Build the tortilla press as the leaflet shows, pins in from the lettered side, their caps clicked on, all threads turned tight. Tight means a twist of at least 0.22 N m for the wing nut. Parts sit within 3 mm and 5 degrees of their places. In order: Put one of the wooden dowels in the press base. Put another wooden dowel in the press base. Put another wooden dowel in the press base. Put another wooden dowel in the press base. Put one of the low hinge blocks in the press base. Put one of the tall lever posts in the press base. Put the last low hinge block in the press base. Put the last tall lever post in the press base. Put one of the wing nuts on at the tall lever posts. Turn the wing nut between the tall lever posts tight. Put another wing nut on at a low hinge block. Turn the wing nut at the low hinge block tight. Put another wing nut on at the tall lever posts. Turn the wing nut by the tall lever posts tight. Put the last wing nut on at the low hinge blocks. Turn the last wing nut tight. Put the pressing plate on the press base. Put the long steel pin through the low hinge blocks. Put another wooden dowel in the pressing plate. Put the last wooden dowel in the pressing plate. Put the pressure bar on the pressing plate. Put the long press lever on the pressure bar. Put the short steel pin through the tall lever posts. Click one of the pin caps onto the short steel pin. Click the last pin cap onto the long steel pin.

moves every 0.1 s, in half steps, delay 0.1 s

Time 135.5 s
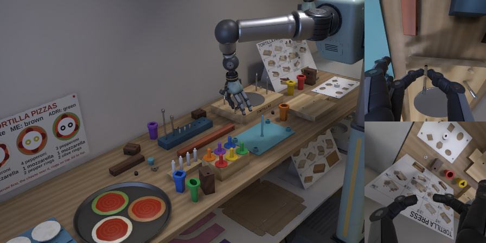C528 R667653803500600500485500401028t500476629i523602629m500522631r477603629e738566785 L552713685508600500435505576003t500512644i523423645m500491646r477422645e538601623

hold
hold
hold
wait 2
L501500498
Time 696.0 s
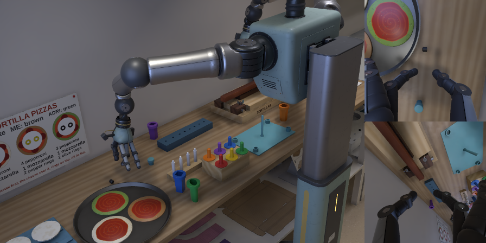C528 R558658692472596492529500404032t500474645i523603629m500524647r477603629e651572705 L423709580480597483435500576030t500524645i523399631m500477646r477398629e459601533

R466534475502470497500 L525426517506474494500
R458538469503452492500t500503499i500499501m500494498r500499501 L541416528507462493500
R455538467504442493500t500501500i500500501m500499500r500500501 L550416536510458492500e501454513
R453538466504440493500t500501500e399492497 L555416540511456491500e503440517
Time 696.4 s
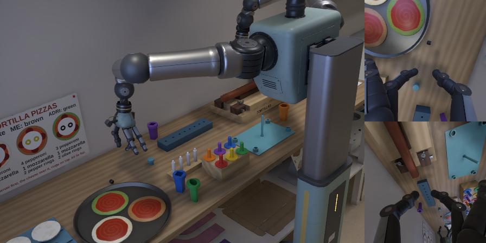C528 R549667686480597486557500418022t500478644i523603629m500518646r477603629e634572707 L430692585489598485418499558030t500524645i523399631m500477646r477398629e459594532

R456536465506442494500e396492490 L560416540510454492500e507438514
R454536464506442494500 L562418540512454493500e508444510
R456538465508440496500i500502498r500501499 L562420540513456495500e510448507
R456536465508442496500 L561420541513456495500e511450505
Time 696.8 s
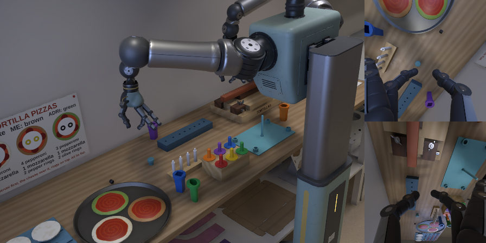C528 R538675678491598484587500451023t500479645i523601631m500519647r477601631e612571704 L443675594497600492404499527030t500524645i523399631m500477646r477398629e461582532

R454536464508442498500 L561418541512454496500e511456502
R454538464508442498500r500502498 L559424538511458498500e512460501
R456536465508440498500 L549434531508474498500e513458509
R454536464507440500500 L536446525504490498500e510464514
